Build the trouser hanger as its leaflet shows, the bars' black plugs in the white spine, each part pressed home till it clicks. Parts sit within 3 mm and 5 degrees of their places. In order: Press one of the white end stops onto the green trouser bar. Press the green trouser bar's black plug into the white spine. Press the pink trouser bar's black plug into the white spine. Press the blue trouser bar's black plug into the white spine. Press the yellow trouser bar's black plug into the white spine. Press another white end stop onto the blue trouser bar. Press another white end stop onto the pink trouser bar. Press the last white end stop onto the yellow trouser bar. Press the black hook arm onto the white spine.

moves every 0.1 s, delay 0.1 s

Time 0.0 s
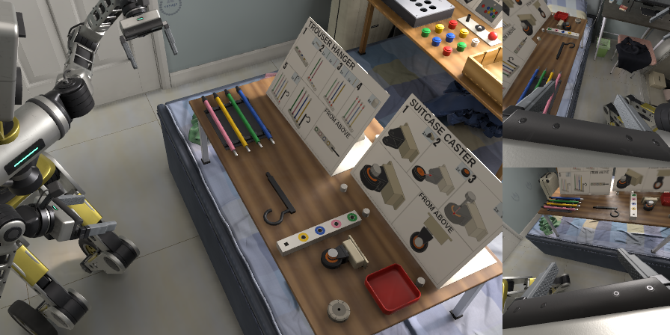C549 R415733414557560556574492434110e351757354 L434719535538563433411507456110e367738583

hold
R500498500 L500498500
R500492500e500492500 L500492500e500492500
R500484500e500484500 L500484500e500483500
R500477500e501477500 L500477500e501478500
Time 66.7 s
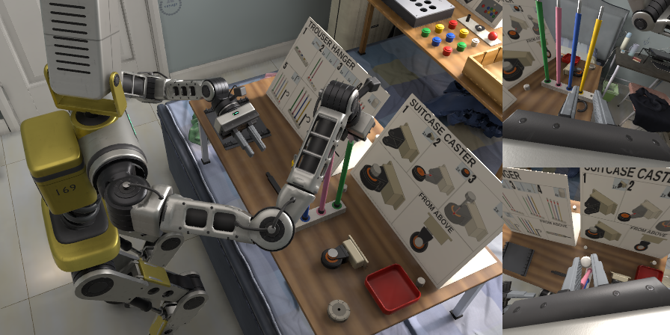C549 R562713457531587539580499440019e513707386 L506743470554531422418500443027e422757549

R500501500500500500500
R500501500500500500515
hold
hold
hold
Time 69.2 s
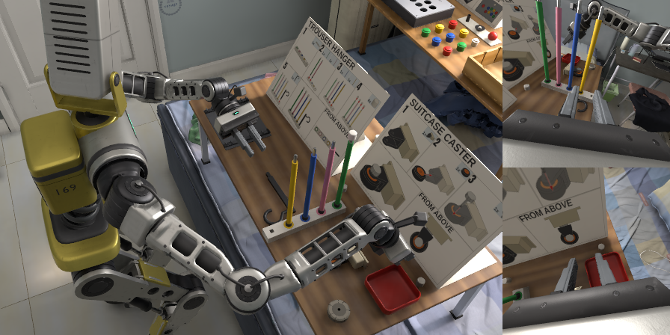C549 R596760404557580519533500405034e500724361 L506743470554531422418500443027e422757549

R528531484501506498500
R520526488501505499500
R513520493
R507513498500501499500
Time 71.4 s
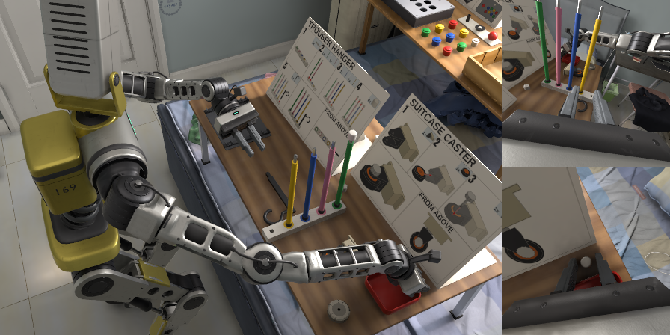C549 R610786400560579514524500403034e507732381 L506743470554531422418500443027e422757549

hold
R499502500500500501500
R499502500
R499497500
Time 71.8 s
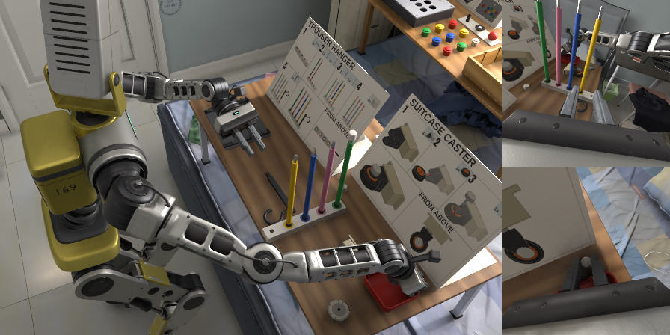C549 R610786400560579514523500403019e507732381 L506743470554531422418500443027e422757549

R497489501500499500500
R493477503500498500500
R487468507500497500500
R479462511500494500500
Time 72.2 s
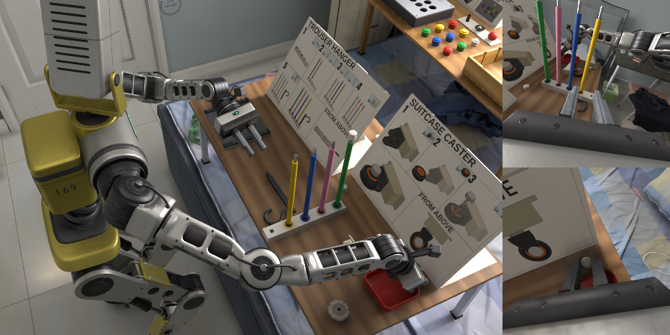C549 R608779401560579515525499403019e506731377 L506743470554531422418500443027e422757549

R470461515500492500500
R464461518501491501500
R461462519501490501500
R461462520500490501500
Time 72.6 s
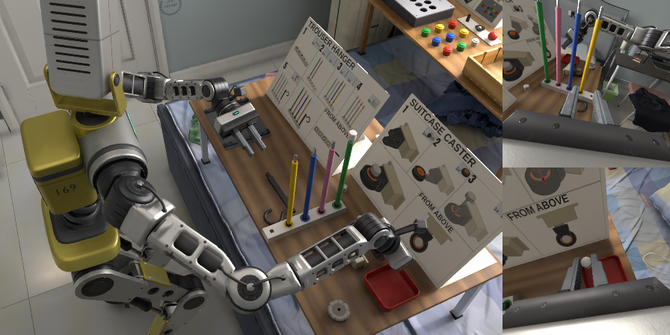C549 R595763407558579522536500407019e501727363 L506743470554531422418500443027e422757549

R461462520500490500500
R461462520500490500500
R460462520501489501500
R461461520501489501500
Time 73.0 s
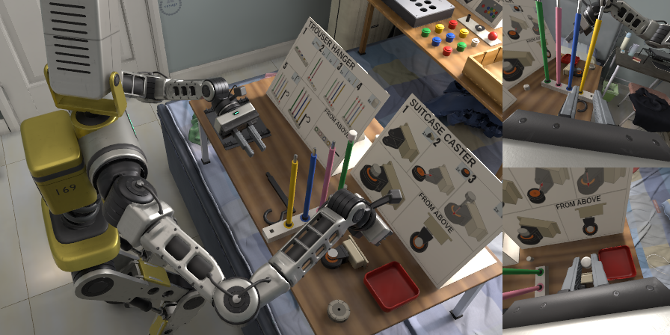C549 R579747415555578529549499413019e496721354 L506743470554531422418500443027e422757549

R461461520500490501500
R461461520500490501500
R461461520500490500500
R460461519500489500500
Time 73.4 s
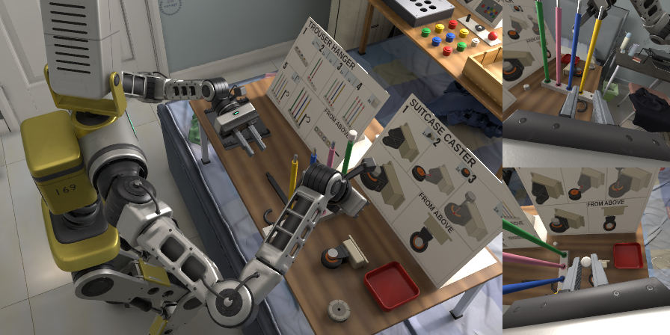C549 R562731423549579537561499421019e494716350 L506743470554531422418500443027e422757549

R460461520500489501500
R461461520501490501500
R461462520501490500500
R465465519500490500500
